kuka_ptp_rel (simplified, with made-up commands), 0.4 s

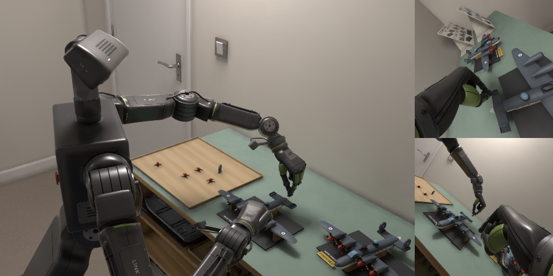R joints 3 51 -19 126 65 -25 -14, 440 -136 158, 45 47 -76, 55 53 65, 0, tips 21 44 80, 18 48 124, 6 44 74, -10 40 66, -22 38 59. L joints 83 16 -100 43 128 -45 -54, 657 61 107, 5 -8 -100, -45 89 -9, 0, tips 15 -41 124, 17 -55 125, 7 -44 63, -10 -43 56, -22 -42 51. Torso joints 459. Base. Camera -28 -1123 969, 28 85 -45, 95 -31 1

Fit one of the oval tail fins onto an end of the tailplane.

R: PTP_REL {A1 -0.02, A2 0.03, A3 -0.02, A4 -0.03, A5 0.06, A6 0.06, A7 -0.06}
L: PTP_REL {A1 -2.75, A2 -4.56, A3 1.72, A4 -6.95, A5 -0.14, A6 -0.47, A7 -2.71}
